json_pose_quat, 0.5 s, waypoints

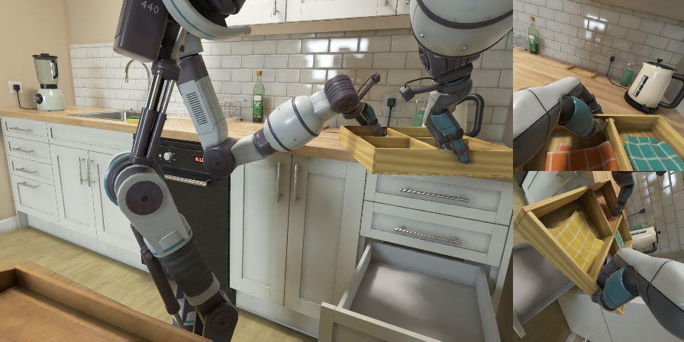R 510 -442 988, 36 -39 -85, 58 81 -12, 1, tips 23 47 153, 32 67 155, 6 68 153. L 652 -79 989, 70 -24 -67, -42 -90 -12, 0, tips 22 -50 153, 30 -70 154, 6 -71 154. Base. Camera -232 -866 1128, 46 85 -25, 88 -47 3
{"right": {"position": [0.510, -0.442, 0.988], "rotation": [0.236, 0.278, 0.921, -0.139], "gripper": 0.001, "thumb": [0.023, 0.047, 0.153], "index": [0.032, 0.067, 0.155], "middle": [0.006, 0.068, 0.153]}, "left": {"position": [0.652, -0.079, 0.989], "rotation": [0.032, 0.887, -0.222, 0.404], "gripper": 0.000, "thumb": [0.022, -0.050, 0.153], "index": [0.030, -0.070, 0.154], "middle": [0.006, -0.071, 0.154]}, "base": [0.000, 0.000, 0.000]}

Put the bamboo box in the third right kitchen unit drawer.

{"right": {"position": [0.495, -0.488, 0.990], "rotation": [0.233, 0.292, 0.916, -0.148], "gripper": 0.000, "thumb": [0.022, 0.077, 0.140], "index": [0.029, 0.048, 0.147], "middle": [0.006, 0.063, 0.151]}, "left": {"position": [0.651, -0.131, 0.990], "rotation": [0.041, 0.881, -0.244, 0.404], "thumb": [0.026, -0.073, 0.144], "index": [0.030, -0.053, 0.147], "middle": [0.006, -0.061, 0.150]}}
